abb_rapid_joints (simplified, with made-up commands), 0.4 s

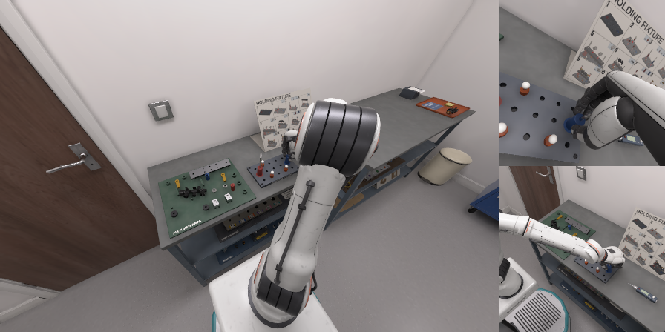R joints 51 14 107 29 41 -76, 507 -390 69, -1 2 -100, 97 -23 -1, 19, tips 20 45 176, 33 85 178, 8 85 177, -14 58 84, -30 58 76. Torso joints 438. Base. Head -28 45. Camera 13 116 658, 63 -34 -70, -47 -88 0
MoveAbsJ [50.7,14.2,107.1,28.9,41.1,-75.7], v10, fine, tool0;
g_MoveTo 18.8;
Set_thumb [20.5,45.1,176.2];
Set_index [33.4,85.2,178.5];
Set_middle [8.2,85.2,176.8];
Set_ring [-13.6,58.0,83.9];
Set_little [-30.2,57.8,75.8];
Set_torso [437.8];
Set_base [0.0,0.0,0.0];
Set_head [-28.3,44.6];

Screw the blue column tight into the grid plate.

MoveAbsJ [46.2,10.2,112.2,15.1,27.0,-38.4], v150, fine, tool0;
g_MoveTo 3.6;
Set_thumb [23.3,60.0,172.2];
Set_index [32.4,77.2,175.4];
Set_middle [8.0,80.9,175.0];
Set_ring [-14.5,59.8,80.0];
Set_little [-30.4,59.3,72.1];
Set_head [-28.2,44.6];
